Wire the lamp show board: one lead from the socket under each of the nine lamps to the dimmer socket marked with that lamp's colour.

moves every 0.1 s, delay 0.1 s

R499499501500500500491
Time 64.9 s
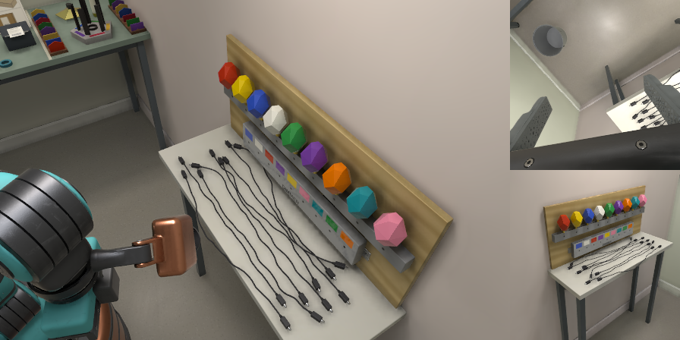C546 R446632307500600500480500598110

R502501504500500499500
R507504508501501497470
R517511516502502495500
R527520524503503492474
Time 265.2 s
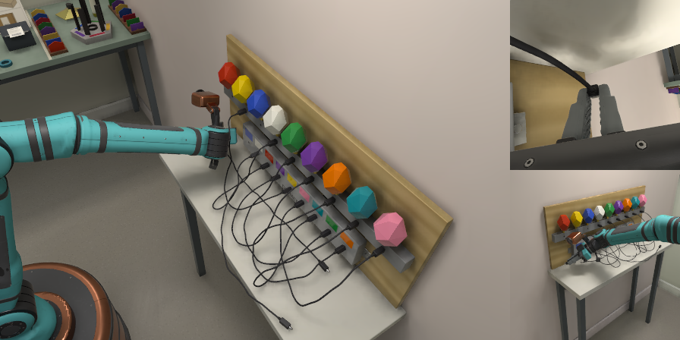C546 R465718510501556583400506497011

R452476541501505501500
R451478542501505501500
R451479543501505501500
R452479543501505501500
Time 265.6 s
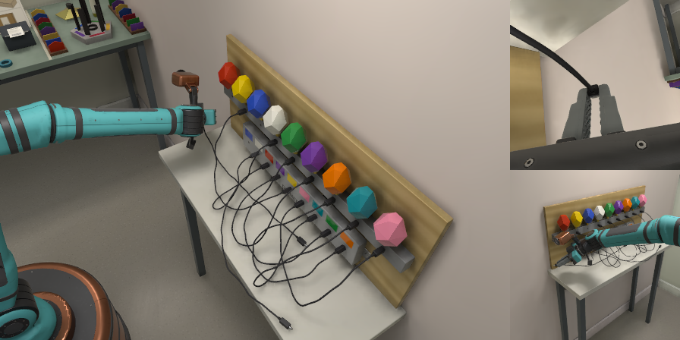C546 R451711522505556583400506502011

R452480544501505501500
R452480544501505501500
R451480544501505501500
R451480544500505501500
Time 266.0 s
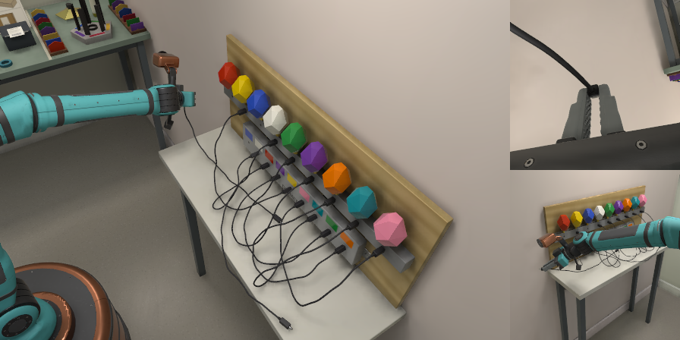C546 R432704539510556582401504509011

R451481544500505501500
R452481544501505501500
R452481544501505501500
R452480544501505501500
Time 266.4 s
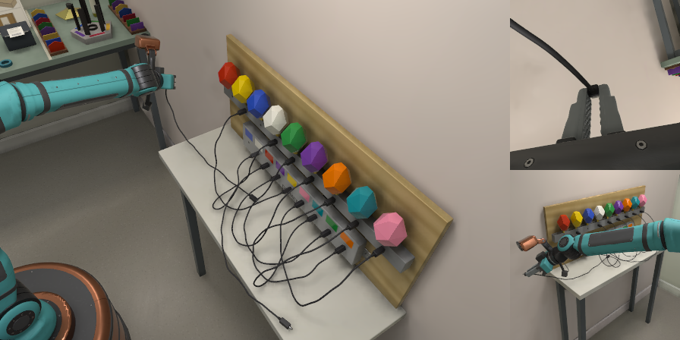C546 R415698555515556581401503516011

R451481544501505501500
R451481545501505501500
R451482545501505501500
R451482545501505501500
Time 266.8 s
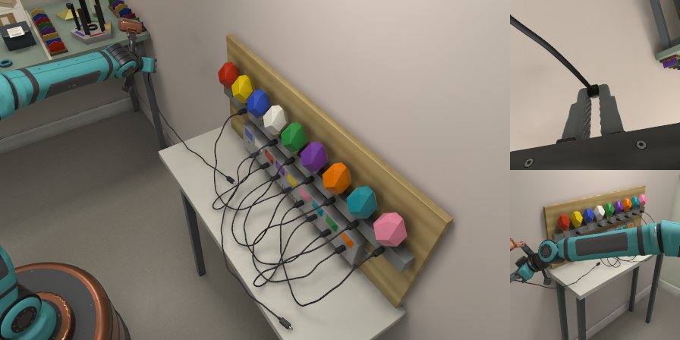C546 R398692571519556580402502522011

R452482543501506501500
R454482541501506501500
R464485530501506500500
R480490512500506498500
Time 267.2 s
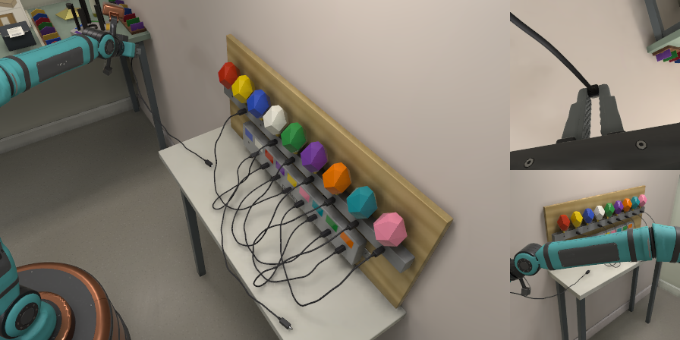C546 R382687586524556579404501529011

R501494487499507496500
R521498465499508495500
R535502451498509494500
R541505445497509494500
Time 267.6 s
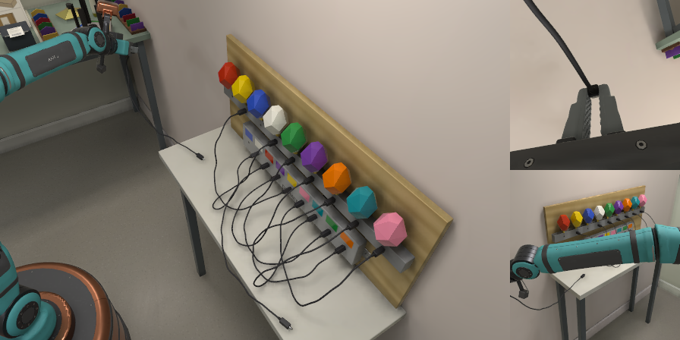C546 R383685581533556576407505536011

R544506443496510494500
R544507443496510493500
R545507443496510493500
R545508443496510493500
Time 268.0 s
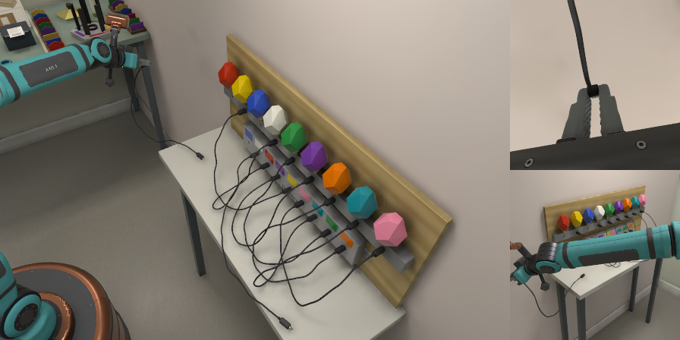C546 R398688562545555570412513546011

R546508444496510493500
R547508444495510494500
R547509445495511494500
R548510446495511494500
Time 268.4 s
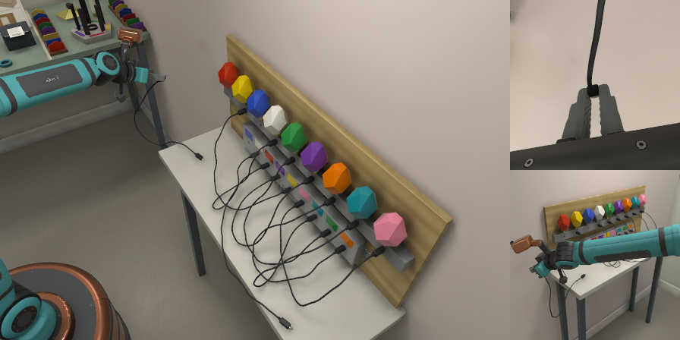C546 R415691544557554562419522555011

R548511447495511493500
R549512447494511493500
R550514448494511494500
R550515449494511494500
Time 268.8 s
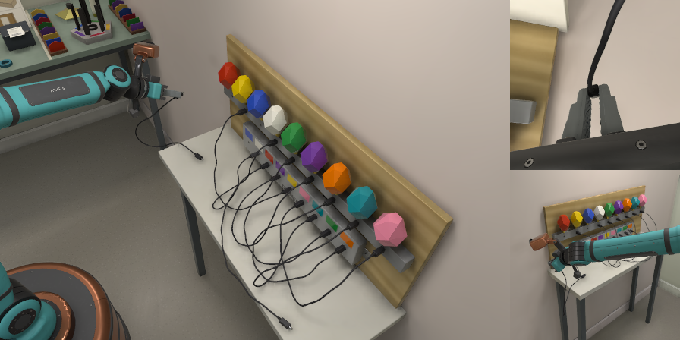C546 R432695526568553551429531563011

R551517451494511494500
R551518452494510494500
R552519453494510495500
R552519453494510495500
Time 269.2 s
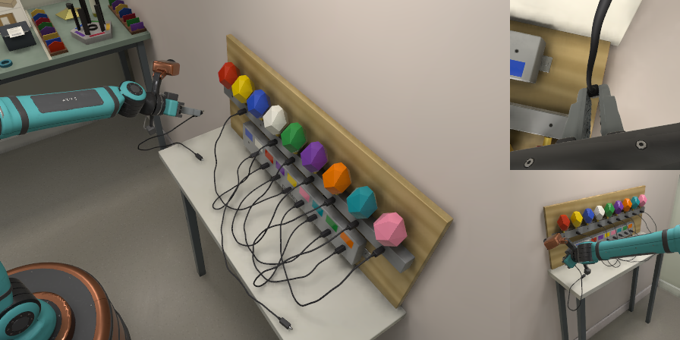C546 R450702510577551539439540568011

R552519454494510496500
R552520455495509496500
R552519459496507497500
R549516465497505497500
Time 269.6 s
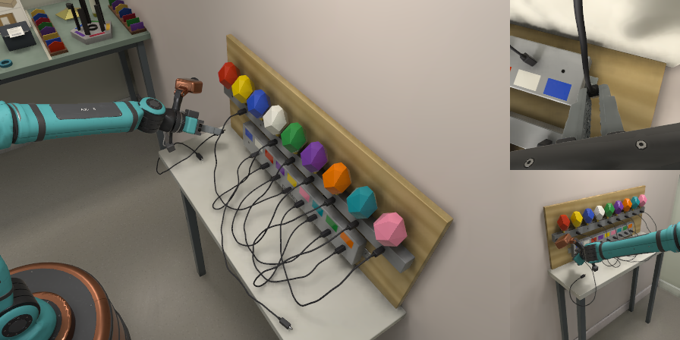C546 R468709495583549527449547572011

R542511475
R530506486499502499500
R517502494
R508499499
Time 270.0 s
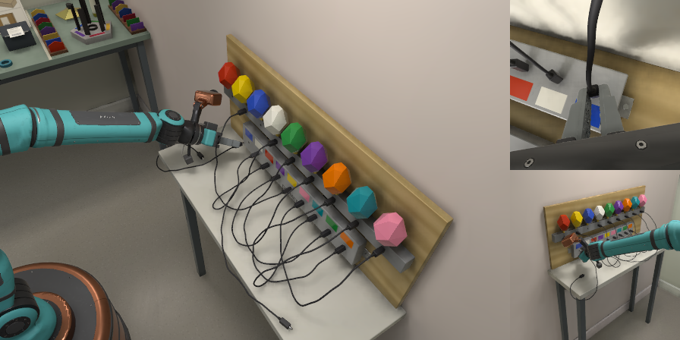C546 R482713487584549523452550572011

R502498499
hold
R499499499
hold
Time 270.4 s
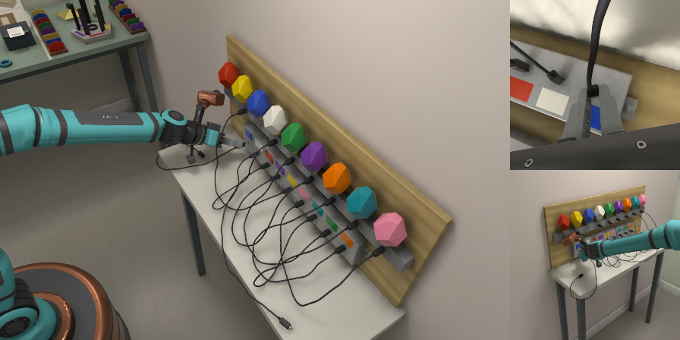C546 R484713487585548523452550572011

hold
hold
hold
R502499500
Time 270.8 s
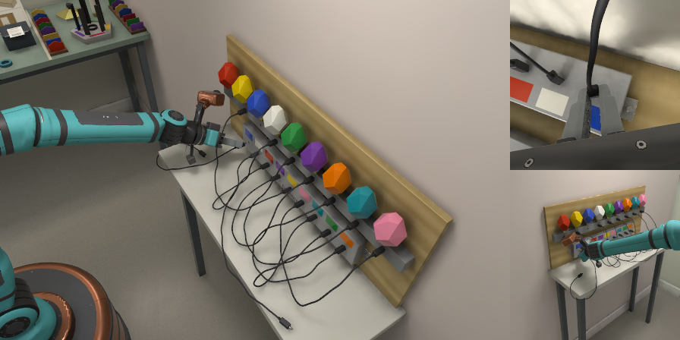C546 R483713487585548523452550572011

R504500501499500500500
R506500502
R506500503
R507499504
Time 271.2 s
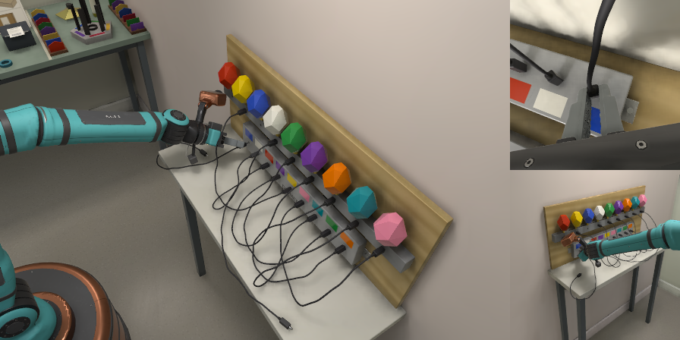C546 R485714488584549522452550572011

R508498504
R511499506501500499500
R513500507501499499500
hold
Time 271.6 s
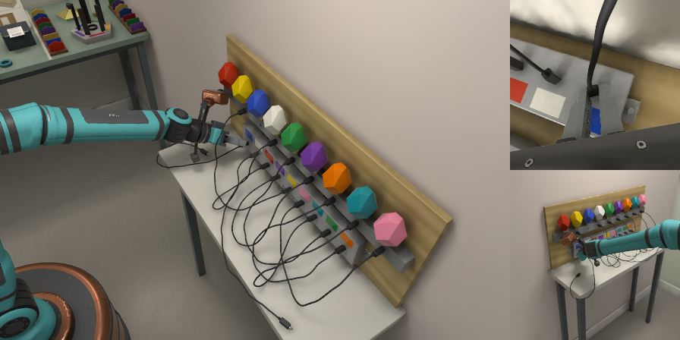C546 R487714489585549522452550572011

R509500504501499499500
hold
hold
hold
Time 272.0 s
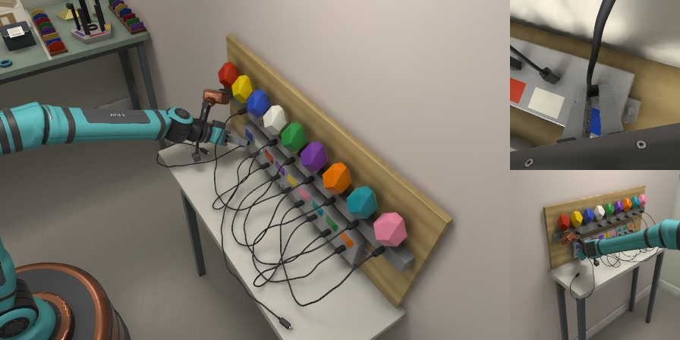C546 R487714489584549522452550572011

hold
hold
hold
hold
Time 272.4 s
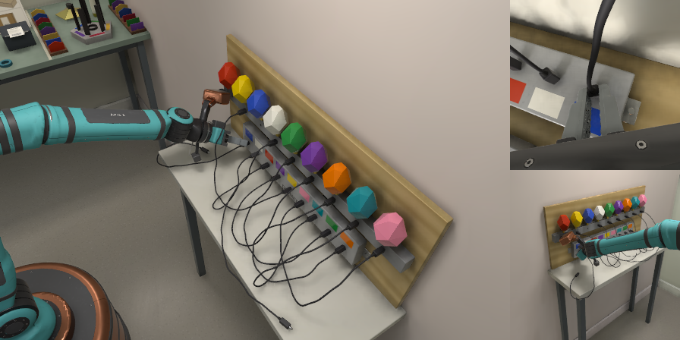C546 R487714489584549522452550572011

hold
hold
hold
hold
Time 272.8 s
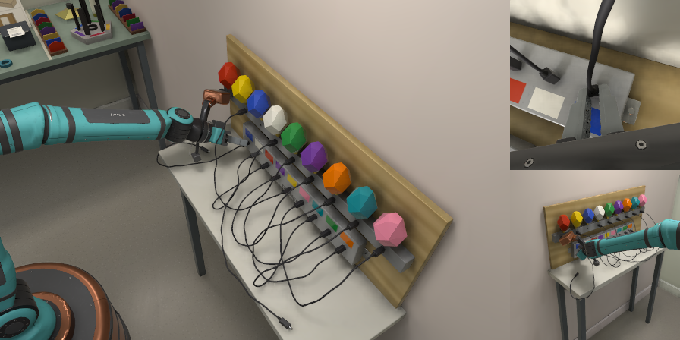C546 R487714489584549522452550572011

hold
hold
hold
hold
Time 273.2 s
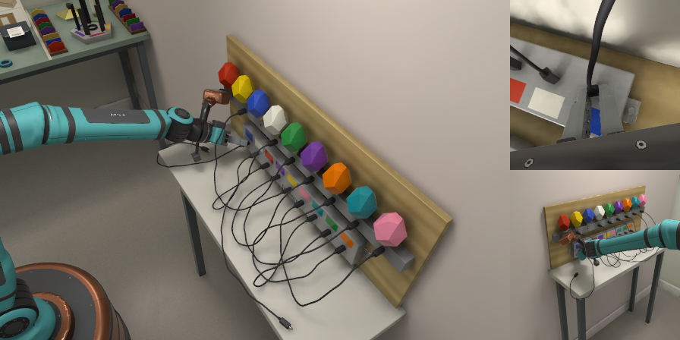C546 R487714489584549522452550572011

hold
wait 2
R507500503
R504500502
R501499500501499499500
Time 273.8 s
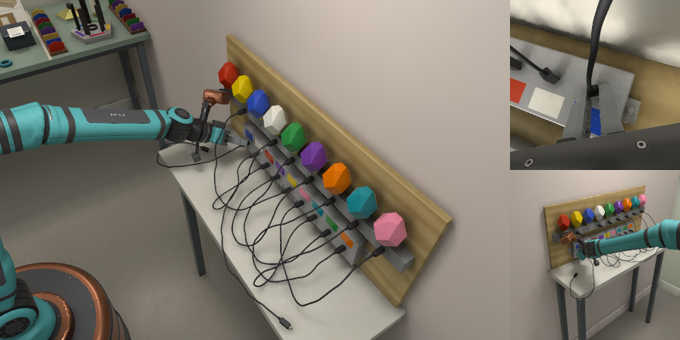C546 R487714489584549522452550572011

R500499499
R500499499500500500511
R500499499500500500500
hold
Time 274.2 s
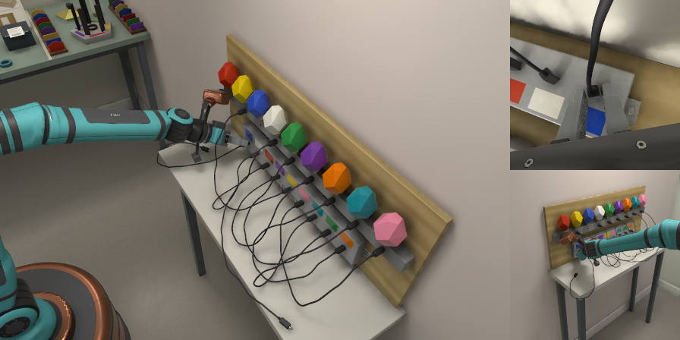C546 R488714489584549522452550572022

hold
R498497499
R495496498
R489492496
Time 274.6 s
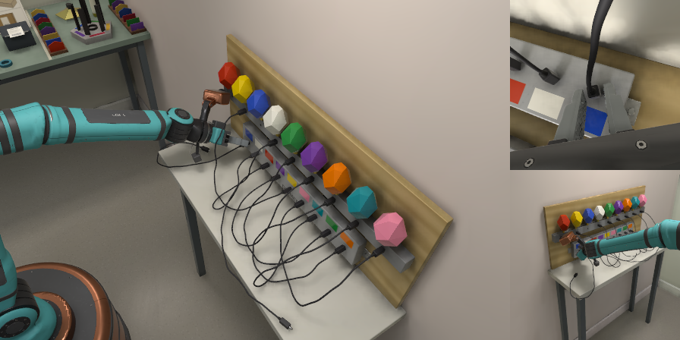C546 R487714489584549522452550572022

R480482494
R473471493
R471458493501501500500
R473448493501503501500
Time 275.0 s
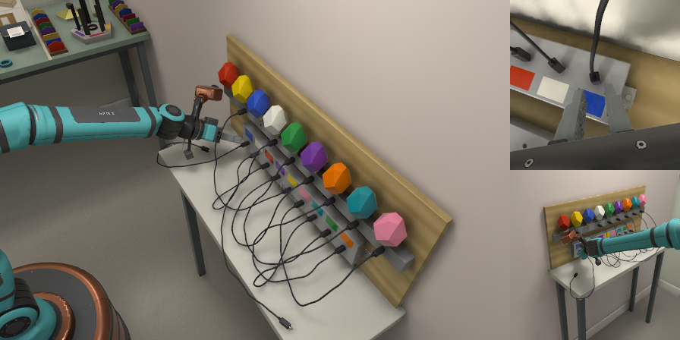C546 R481707488585549522452550572022

R478441494502505502500
R483439496503508502500
R491444500505513503500
R499453503507516504500
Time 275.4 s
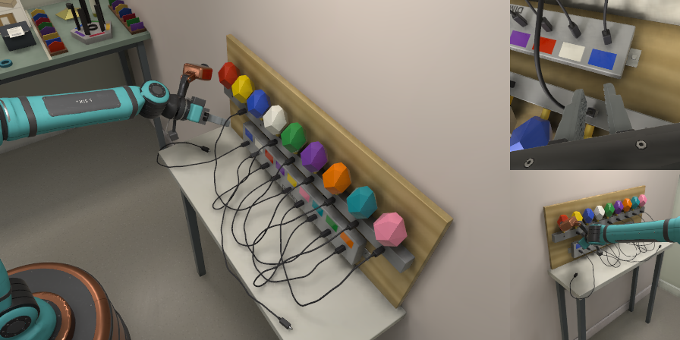C546 R473688486585550518457547577022

R504468507508519504500
R504481510509521504500
R497494515509522504500
R486503519510522503500
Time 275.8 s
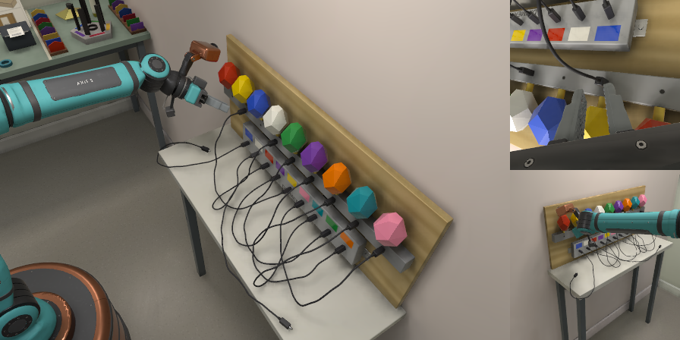C546 R475678489584554503473537589022

R472511523510521502500
R461517524509521501500
R455524523509521501500
R454529519510521501500
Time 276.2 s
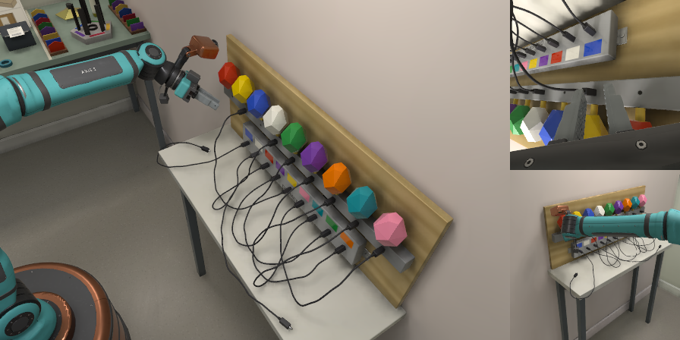C546 R465682497581557488497525597022

R460534512510521500500
R469538506510521500500
R480545501510521499500
R488551499510521499500
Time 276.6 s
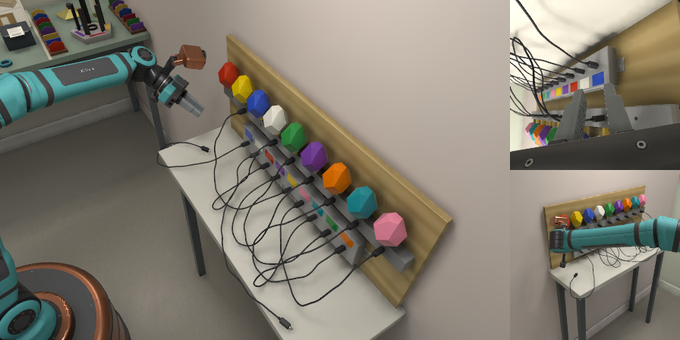C546 R452694501577559475521513597022

R494556498509519498500
R498556498508517498500
R499546498505513499500
R500532498503509499500
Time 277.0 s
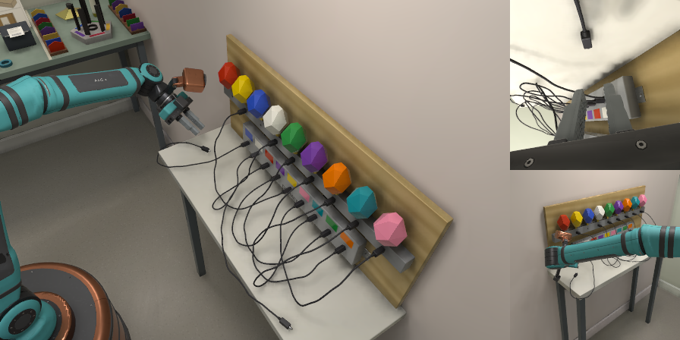C546 R450714501571561465543502590022

R500517498
R499506499501502500500
hold
hold
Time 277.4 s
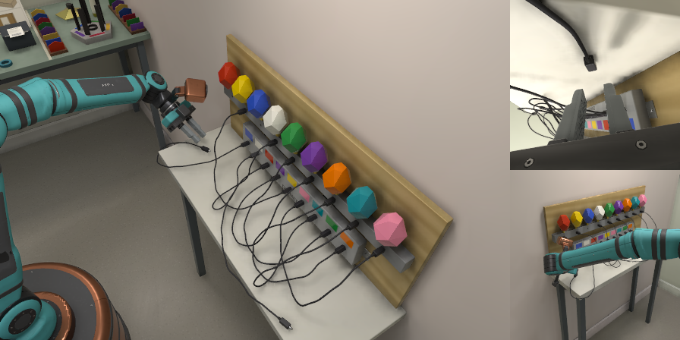C546 R450720501569561462548500588022

hold
R501505498500499500500
R503511497
R505519496500498500500
R506523495
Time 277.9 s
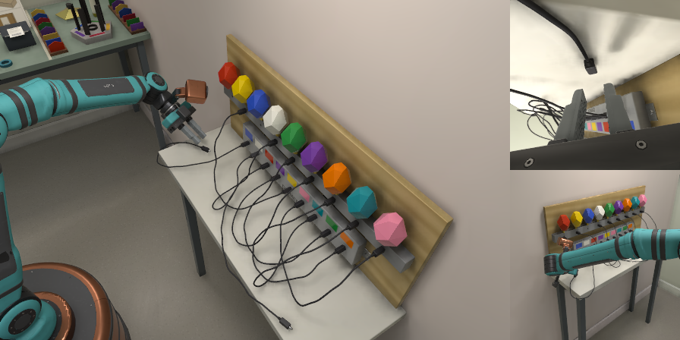C546 R450722501569561462547500588022

R504520496
R502513497
R500505498
hold
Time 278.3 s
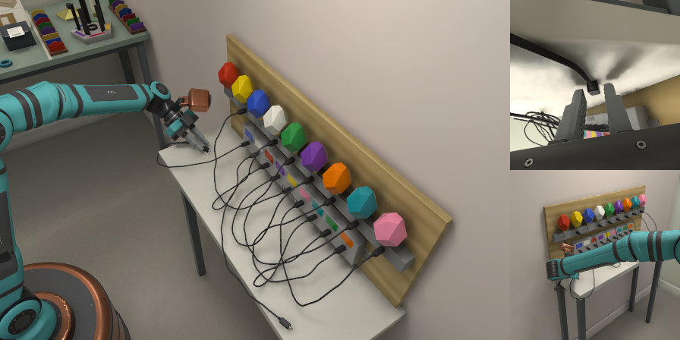C546 R452729500570561463546501589022

hold
R499499499501500500478
hold
hold
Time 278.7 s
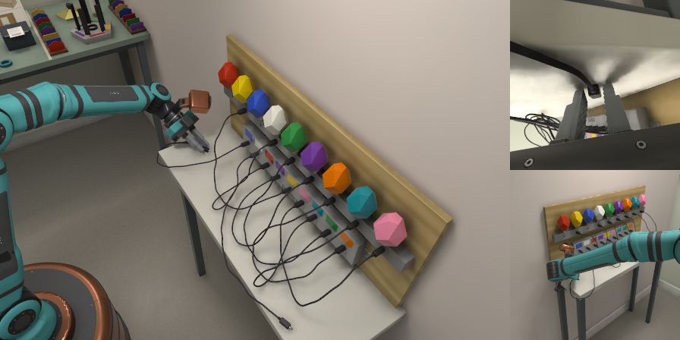C546 R452730500570562463546500589012

hold
R499498499
R499493499
R498486499500499500500
R495472497500496500500
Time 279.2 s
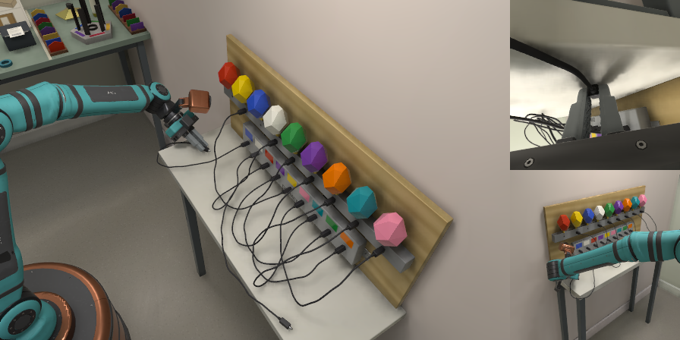C546 R452729500570562464546500589011

R491459494500492500500
R488447488500486500500
R487442481500481500500
R489440474500478499500
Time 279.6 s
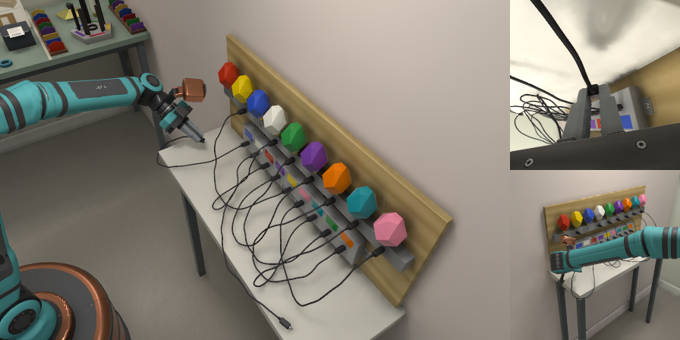C546 R449715497573562471536501593011

R491441469501477499500
R495444465501477500500
R499447461501477500500
R504452457500476500500
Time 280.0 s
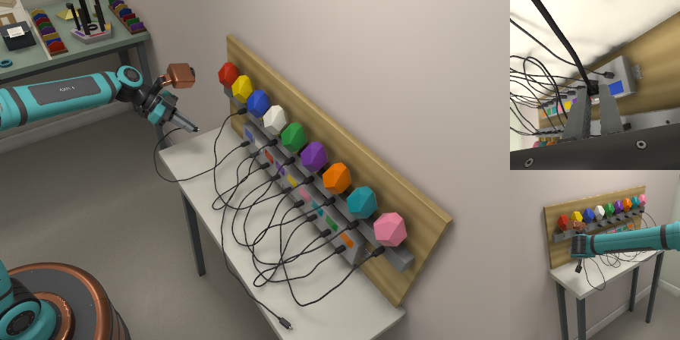C546 R447696487578562493509500600011

R508457455500476499500
R514464455500476500500
R520471456500476500500
R527480462500478500500
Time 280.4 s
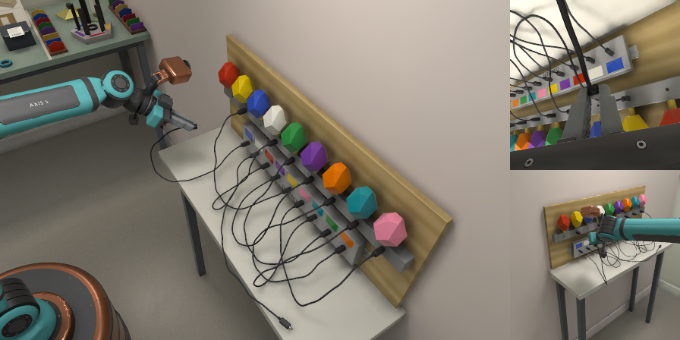C546 R451682472577562515480500598011

R531486468501480499500
R538494478500482499500
R546500487500483499500
R554505500500485499500
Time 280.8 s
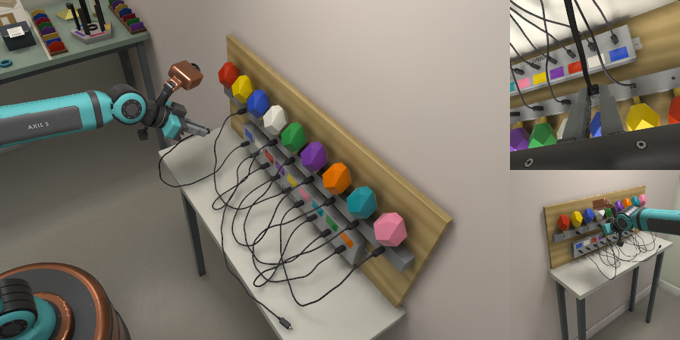C546 R463678462571562534457500590011

R559508511500489499500
R557510520500493499500
R553509525500496500500
R541506523
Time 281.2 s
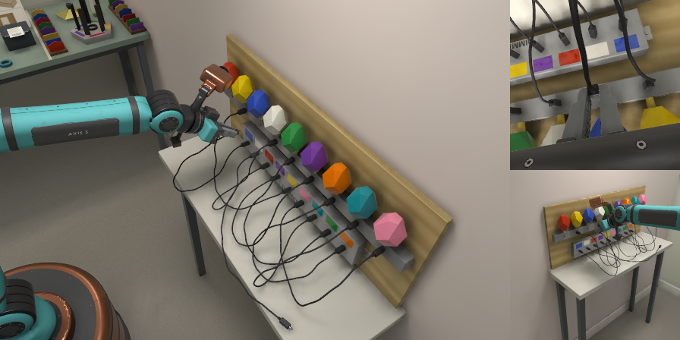C546 R483681466566562542446500584011

R528503517
R515500510500499499500
hold
hold
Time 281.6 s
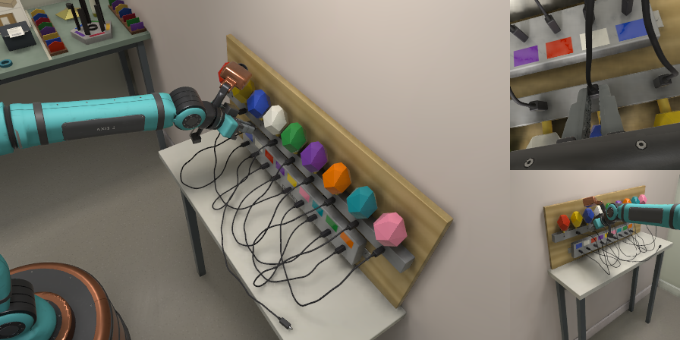C546 R493683472566562543445500583011

hold
R500499499
R502500501499500502500
R505500502498500503500
R506499504
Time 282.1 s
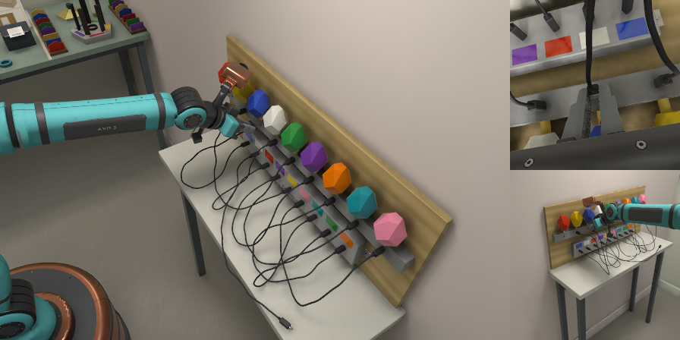C546 R493683472565562543445500583011

R506498504
R506498504
R507498505
R511500506501500499500
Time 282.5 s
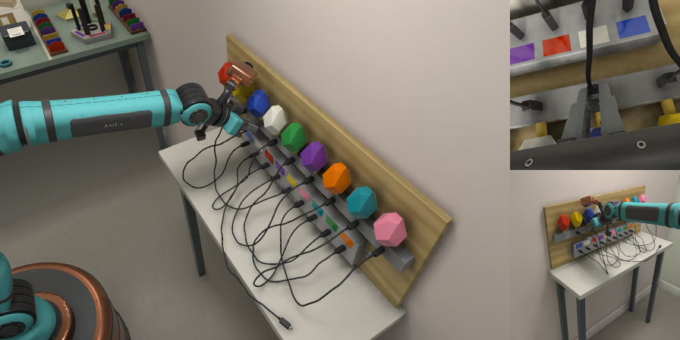C546 R495683474564565542445501583011

R513501507
R511502507
hold
R508501505
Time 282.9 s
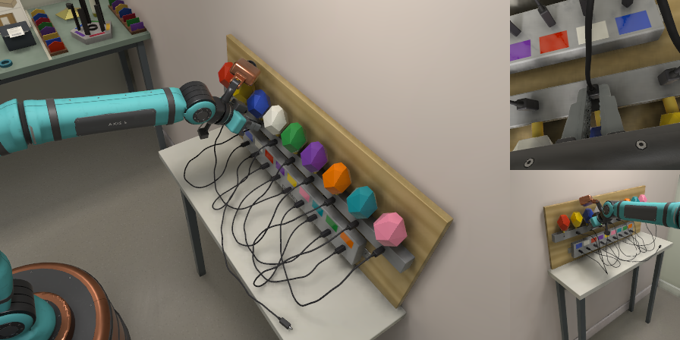C546 R497683475563565542445500583011

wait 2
R504500502
R500500500
R500500499501500499500
R500500499500500499511
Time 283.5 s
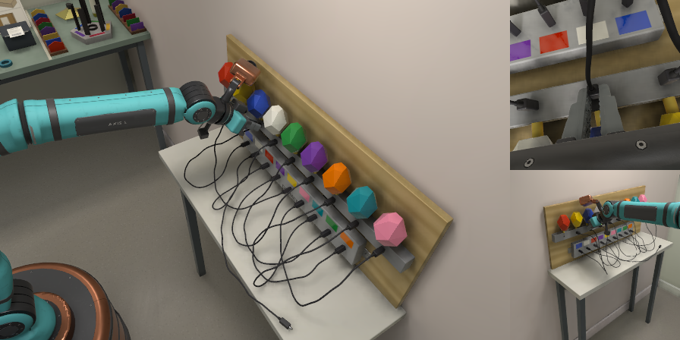C546 R497683475563565542445500583011

R500499500500500500500
hold
R498497499
R497497498
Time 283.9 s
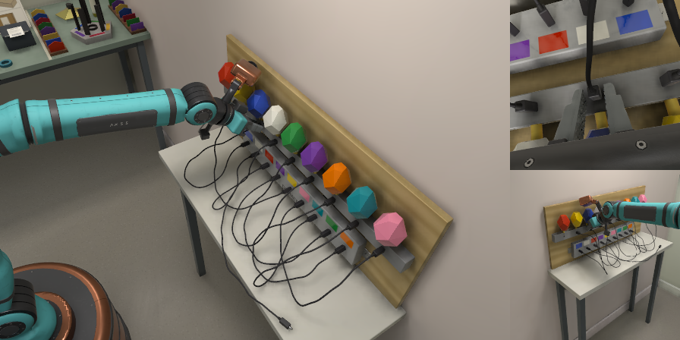C546 R497683475563565542444500583022

R494497496
R490495492
R484489483500501500500
R481484472500503500503
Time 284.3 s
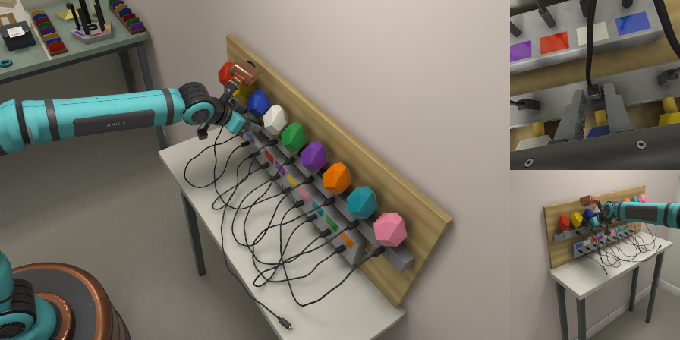C546 R496683474564564542445500583022

R485482458500505500500
R492486447500507500500
R502494438500509499500
R507501434500510499503
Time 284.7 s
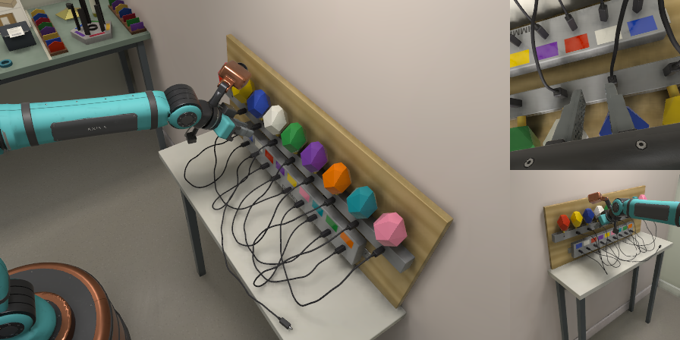C546 R491678462566564539449500586025

R511506432500511499500
R512508432500511500500
R513509433500510500500
R514509433500510500500
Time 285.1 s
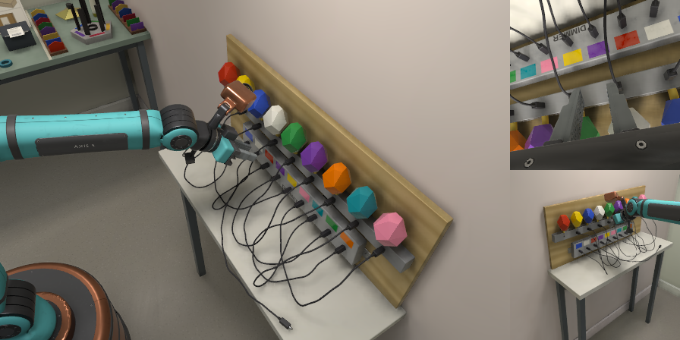C546 R495679439570564531459500591028

R514509432500510499500
R515509432499510499503
R514509432499510500500
R515508433499510500500
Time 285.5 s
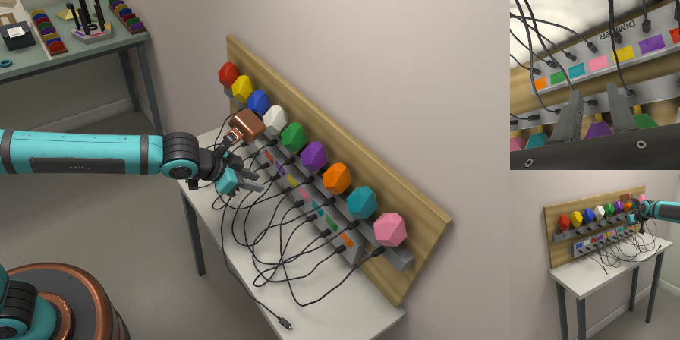C546 R500683416574563523470499595031

R515508433500510500500
R514508433500510500500
R514508432499510500500
R514509432499510501500
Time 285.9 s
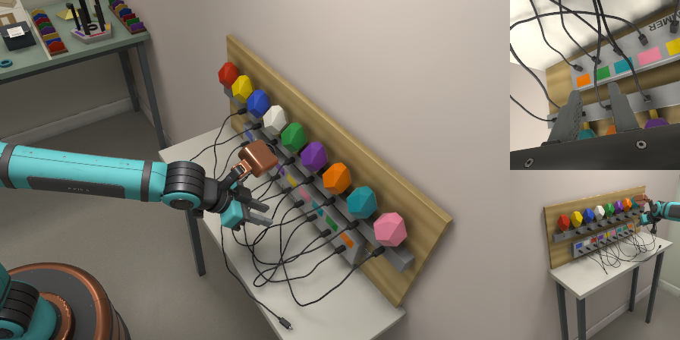C546 R506686392576563515481499598031

R514509432499511502500
R513510433499513502500
R512516437499514502500
R510525444499515502500
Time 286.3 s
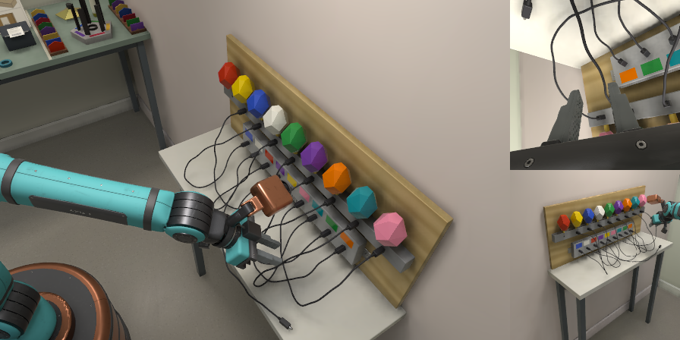C546 R511690369576565505494500600031

R507537456500514501500
R503549470499512499500
R501556483499509497500
R499556493499506495500
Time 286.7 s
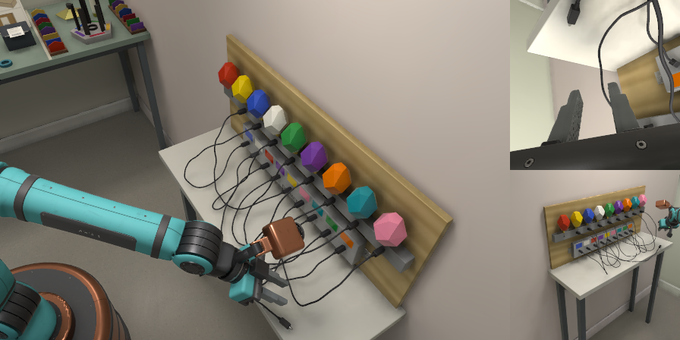C546 R515701352575566493510499599031

R499545498499504496500
R499532500499502497500
R499516501499501498500
hold
